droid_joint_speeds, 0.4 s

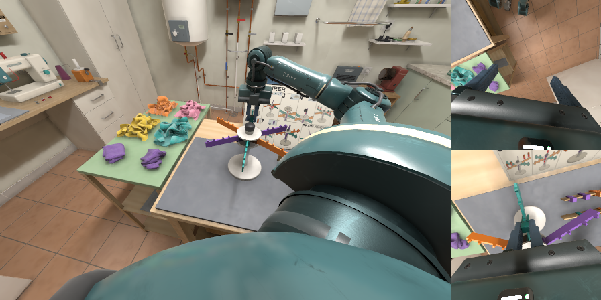R joints 57 79 -44 96 -95 104 67, 409 -481 218, 0 0 -100, -81 -59 0, 15. L joints -26 142 59 87 -43 107 -138, 387 228 506, 0 0 -100, 0 100 0, 110. Torso joints 441. Base. Head -42 44. Camera 90 -55 543, 54 -48 -69, -67 -74 0

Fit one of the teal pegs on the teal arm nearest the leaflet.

[0.00, -0.02, 0.00, -0.02, 0.01, 0.01, 0.01, 0.76, 0.00, 0.00, 0.00, 0.00, 0.00, 0.00, 0.00, 0.00, 0.000, 0.000, 0.000, 0.000, 0.00, 0.00]
